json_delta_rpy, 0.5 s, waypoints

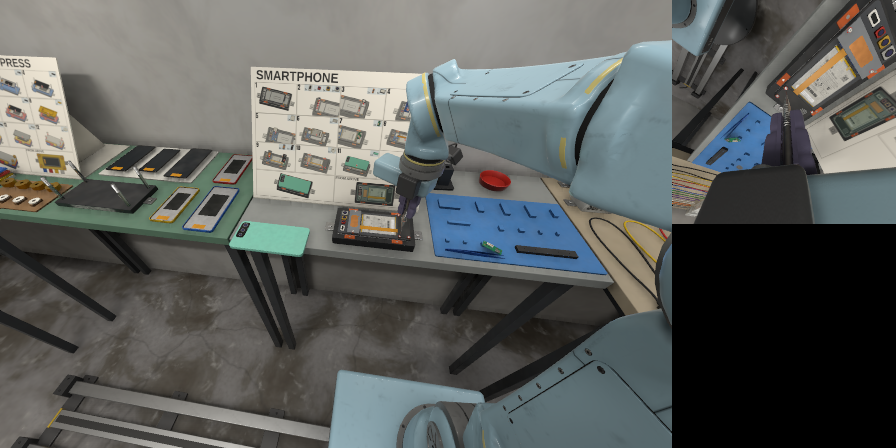R 384 109 104, -1 0 -100, 54 84 0, 7. Base. Head 8 46. Camera 20 196 427, 69 10 -72, 14 -99 0

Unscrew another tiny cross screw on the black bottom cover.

{"arm": {"position": {"x": -2.5, "y": 3.7, "z": -2.0}, "rotation": {"roll": -0.2, "pitch": -0.5, "yaw": -45.7}, "grip": 0.00}, "base": {"forward": 0.0, "left": -0.7, "turn_left": 0.0}}
